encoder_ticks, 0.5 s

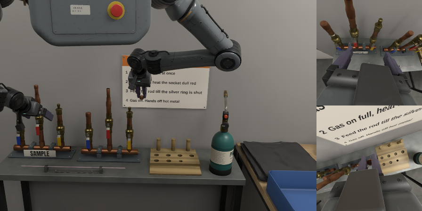R joints -11 54 -40 134 15 -85 74, 336 -276 1077, 44 -24 -86, -48 -88 0, 18. L joints -29 29 -13 115 -17 -24 18, 375 171 1006, 67 -42 -62, -53 -85 0, 94. Torso joints 672. Base. Camera -934 153 1472, 88 -36 -32, -37 -93 3
1926,2660,1588,3577,2215,1084,2884,18,1721,2373,1902,3358,1857,1776,2247,94,672,0,0,2048

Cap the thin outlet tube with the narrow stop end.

2097,2507,1503,3607,2095,933,2829,0,1722,2374,1903,3358,1856,1776,2248,94,672,0,0,2048
